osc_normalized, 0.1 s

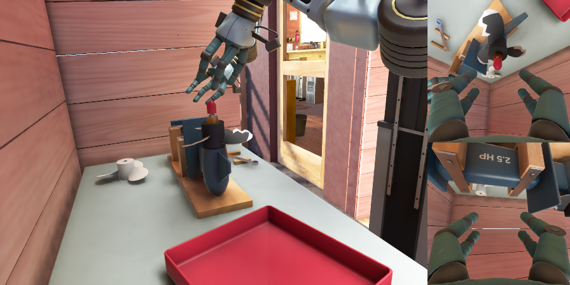R 396 -336 241, 80 17 -57, -21 98 0, 68, tips 19 -41 131, 19 43 131, -19 43 131, -19 -43 131. L 412 -87 309, 37 -34 -86, 69 73 0, 68, tips 19 41 131, 19 -43 131, -19 -43 131, -19 43 131. Base. Camera 605 536 355, -26 -92 -29, -96 29 -7

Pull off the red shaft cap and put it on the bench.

[0.000, 0.000, 0.000, 0.000, 0.000, 0.000, 0.15, 0.000, 0.022, 0.000, 0.000, -0.020, 0.000, 0.000, -0.020, 0.000, 0.000, 0.020, 0.000, 0.033, -0.038, -0.027, 0.112, 0.107, -0.007, 0.13, 0.000, -0.020, 0.000, 0.000, 0.018, 0.000, 0.000, 0.018, 0.000, 0.000, -0.018, 0.000, 0.000, 0.000, 0.000]
